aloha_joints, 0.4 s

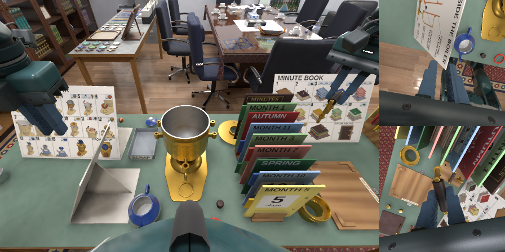R joints 112 63 -94 99 -78 104 87, 440 -339 382, 0 0 -100, 77 64 0, 15. L joints 101 65 -75 125 -71 108 -117, 339 257 380, 1 0 -100, 0 -100 0, 16. Torso joints 481. Base. Head 0 45. Camera 111 0 611, 71 0 -70, 0 -100 0
[1.768, 1.140, -1.303, 2.179, -1.240, 1.878, -2.038, 0.14, 1.957, 1.107, -1.639, 1.730, -1.357, 1.816, 1.523, 0.13, 0.481, 0.000, 0.000, 0.000, 0.001, 0.782]

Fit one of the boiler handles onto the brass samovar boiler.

[1.769, 1.141, -1.303, 2.179, -1.239, 1.878, -2.039, 0.14, 1.967, 0.820, -1.617, 1.597, -1.293, 1.807, 1.577, 0.00, 0.480, 0.000, 0.000, 0.000, 0.002, 0.781]
